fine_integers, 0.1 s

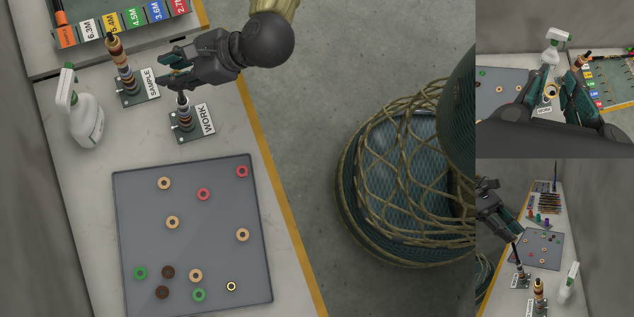R 769 44 351, 71 1 -70, 0 -100 -1, 30. Camera 642 452 1371, -1 -24 -97, -100 -8 2
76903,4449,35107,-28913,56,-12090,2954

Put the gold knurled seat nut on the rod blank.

76824,3873,34786,-28955,75,-12077,11
